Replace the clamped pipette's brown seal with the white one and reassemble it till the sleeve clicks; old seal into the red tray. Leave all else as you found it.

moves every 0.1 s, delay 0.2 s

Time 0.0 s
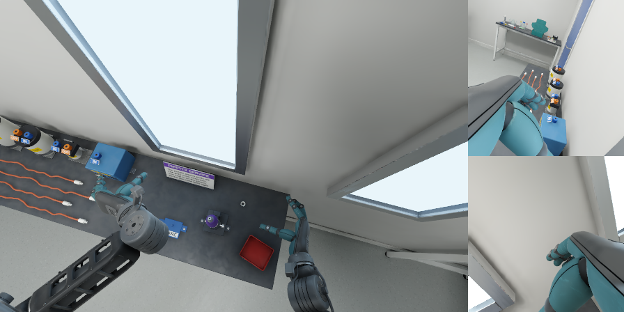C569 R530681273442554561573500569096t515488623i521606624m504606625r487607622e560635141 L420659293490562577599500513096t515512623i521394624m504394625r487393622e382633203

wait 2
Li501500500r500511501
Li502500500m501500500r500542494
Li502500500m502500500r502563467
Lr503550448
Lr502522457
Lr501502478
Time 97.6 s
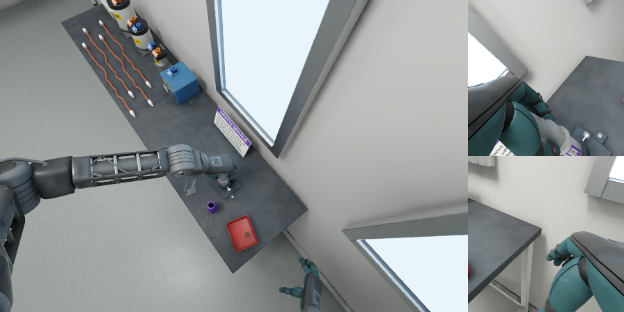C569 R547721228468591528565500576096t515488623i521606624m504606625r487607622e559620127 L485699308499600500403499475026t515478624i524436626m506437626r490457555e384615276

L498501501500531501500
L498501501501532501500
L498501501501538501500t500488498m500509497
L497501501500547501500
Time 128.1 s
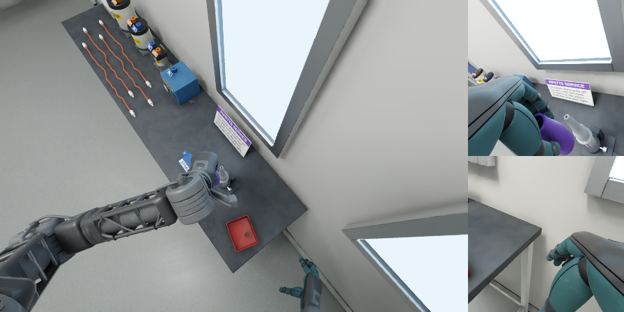C569 R547721228468591528565500576096t515488623i521606624m504606625r487607622e559620127 L482663302500600500500500400030t515476624i524431625m506431625r490457556e397640254

hold
hold
hold
hold
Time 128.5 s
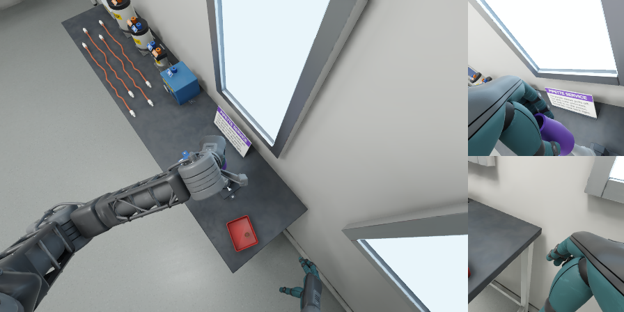C569 R547721228468591528565500576096t515488623i521606624m504606625r487607622e559620127 L485663308500600500500500400030t515476624i524431625m506431625r490457556e401640258

L500519499
L501537499
L501545499
L501542500
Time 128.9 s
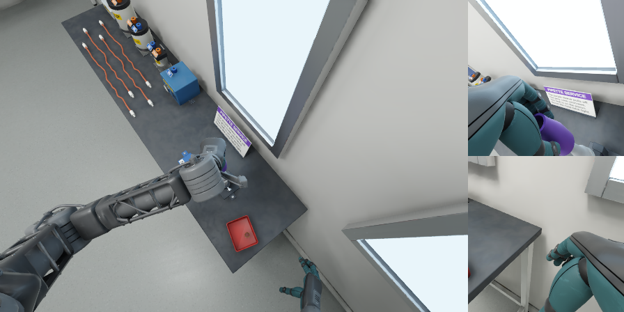C569 R547721228468591528565500576096t515488623i521606624m504606625r487607622e559620127 L485668308500600500500500400030t515476624i524431625m506431625r490457556e401640257

L500536500
L500529499e498501496
L500525500
L500523501
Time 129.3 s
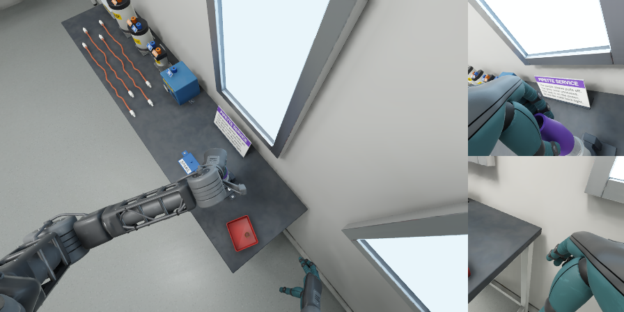C569 R547721228468591527565500576096t515488623i521606624m504606625r487607622e559620127 L485685308500600500500500400030t515476624i524431625m506431625r490457556e399642251

L500514500
L500505500
hold
hold
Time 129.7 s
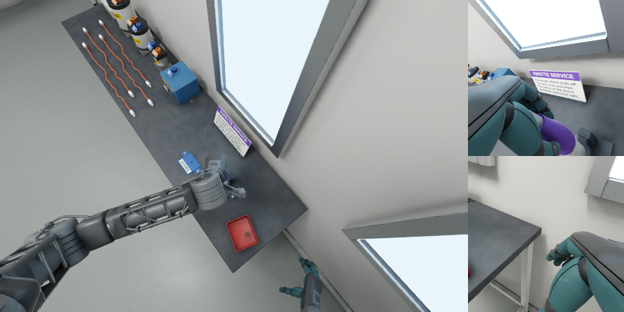C569 R547720228468591527565500576096t515488623i521606624m504606625r487607622e559620127 L485693308500600500500500400030t516476624i524431625m507432625r490457556e399642250

L500503501t502481495i498510498m499508497
L500507503t503470490i498516496m499514495r500500501
L499510503t504463485i497520494m499517493
L499512504t504461484i498518494
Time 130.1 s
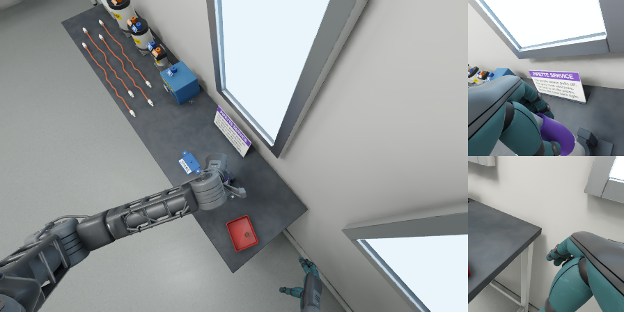C569 R547720228468591528565500576096t515488623i521606624m504606625r487607622e559620127 L485693308500600500500500400030t516477624i524432626m506432625r490457556e400642250

L499516504i498518494r500500499
L498518504
hold
hold
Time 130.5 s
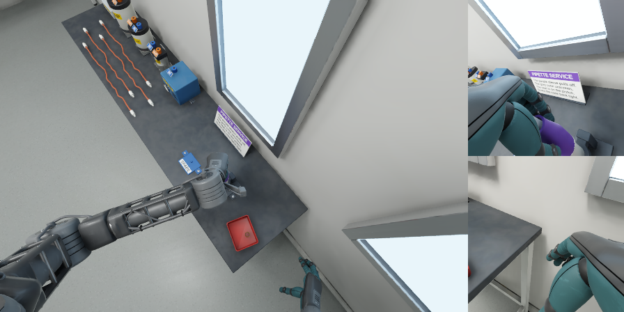C569 R547721228468591527565500576096t515488623i521606624m504606625r487607622e559620127 L486694309501600500500500400030t515481624i524437624m505436622r490457556e400643250

L498515501
hold
L498514501t504458486i498511496m500510497
L498510499t503465491i498507498m501506499
L498505498t503469493i498505499m501504500
L498500496t502473494i499504499m501503500
L498496496t502477496i499504499m500503500
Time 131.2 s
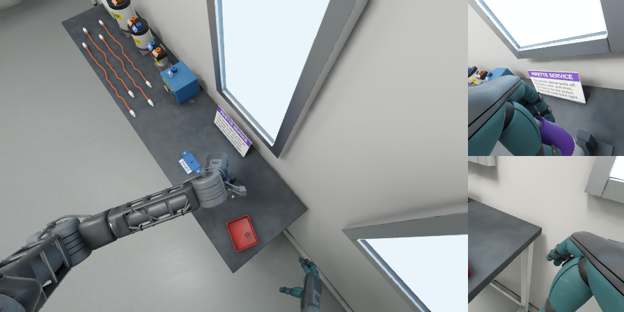C569 R547721228468591528565500576096t515488623i521606624m504606625r487607622e559620127 L486694309501600500500500400030t514483625i524438624m505437622r490457556e400643250

L498496498t501482497m500504499
Lt501486497i499507498m500507497
Lt500488497m500507497
Li498508498m500506498
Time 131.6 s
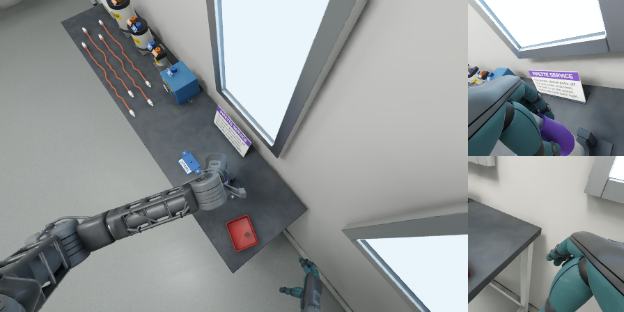C569 R547720228468591528565500576096t515488623i521606624m504606625r487607622e559620127 L485693308500600500500500400030t515477625i524432626m506432625r490457556e400643250

Lt500491498i498506498m500504498
Lt500497500i500502500m500501500
Lt500501500i501499500m500499500
Lt500503500i500497500m500497500
Lt500505500i500495500m500495500
L500500500t500506500i499492500m500493500r500502504
Lt500503500i499494500r500501505
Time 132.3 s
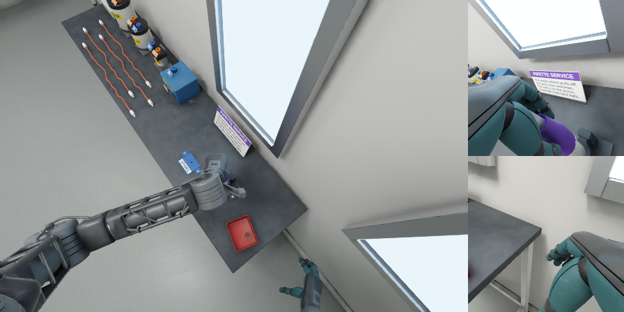C569 R547720228468591528565500576096t515488623i521606624m504606625r487607622e559620127 L485693308500600500500500400035t515480625i525430626m506430625r490457556e400643250

Li499497499r500501505
Lt500499499r500501506
Lr500501505
L500496500t500505499i500495500m500494500r500501504
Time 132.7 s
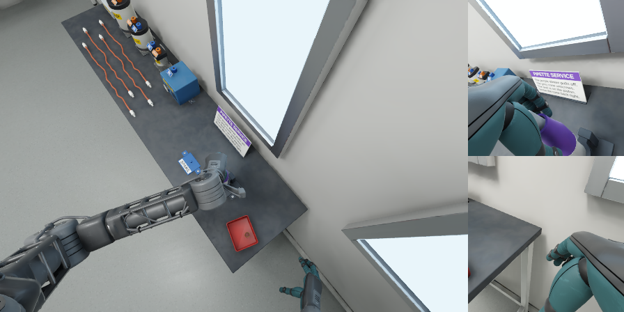C569 R547720228468591528565500576096t515488623i521606624m504606625r487607622e559620127 L485693308500600500500500400045t515484625i524423625m506424625r490458560e400643250

L500478500t500508500i500492500m500492500
L499458500e497494510
L495452500500501499500e492492511
L488459500500500496500e485491505
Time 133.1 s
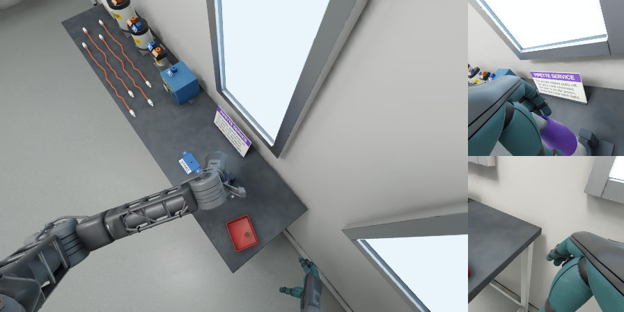C569 R547720228468591528565500576096t515488623i521606624m504606625r487607622e559620127 L485686308500600500500500400056t515489624i524417625m507418625r490460566e399642252

L472478500500500491500
L458496499500500486500
L450505498499500483500
L449507498500500481500e432445474
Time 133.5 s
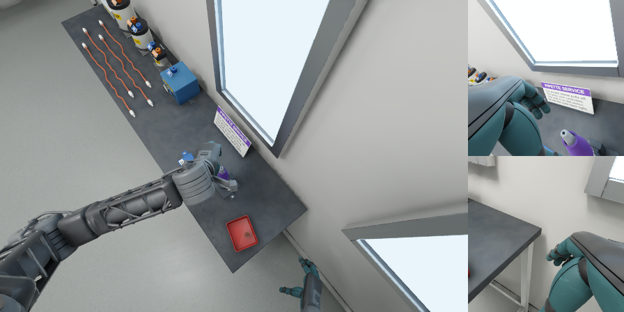C569 R547721228468591528565500576096t515488623i521606624m504606625r487607622e559620127 L477673308510600500500500400060t515491624i524415625m507416625r490460566e384634248

L450508499500500481500e438433480
L453507499500500483500
L471504499500501489500
hold
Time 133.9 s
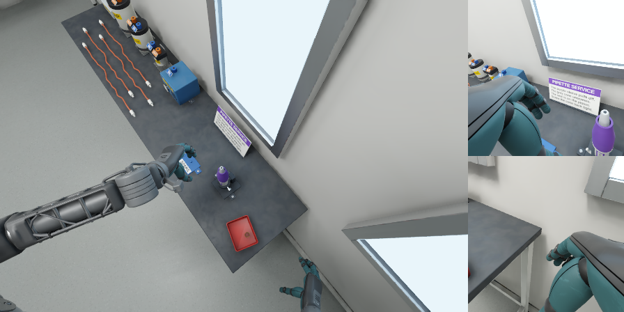C569 R547720228468591527565500576096t515488623i521606624m504606625r487607622e559620127 L457675307536593500500500400060t515491624i524415625m507416625r490460566e359608239

L501500500500500499500
hold
hold
hold
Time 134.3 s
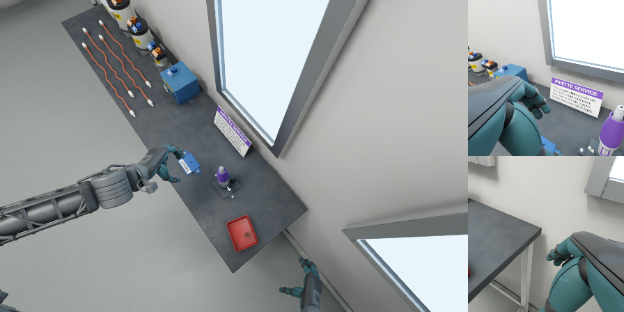C569 R547721228468591528565500576096t515488623i521606624m504606625r487607622e559620127 L452676307542591500499500400060t515491624i524415625m507416625r490460566e356604239

hold
hold
hold
hold
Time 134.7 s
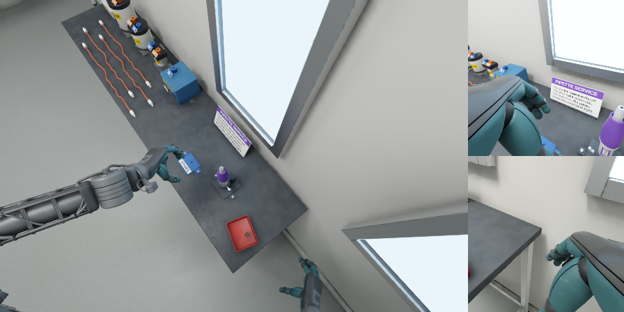C569 R547721228468591528565500576096t515488623i521606624m504606625r487607622e559620127 L452676307542591500500500400060t515491624i524415625m507416625r490460566e356604239

hold
hold
hold
hold
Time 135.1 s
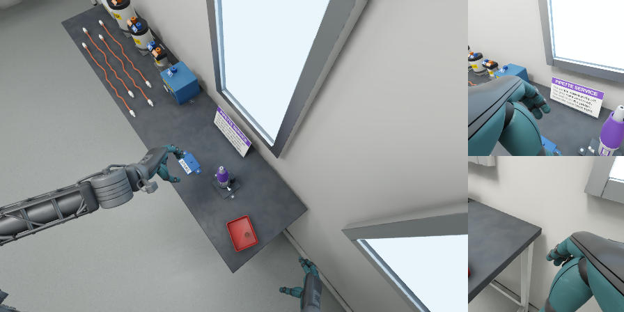C569 R547721228468591528565500576096t515488623i521606624m504606625r487607622e559620127 L452676307542591500500500400060t515491624i524415625m507416625r490460566e356604239

done
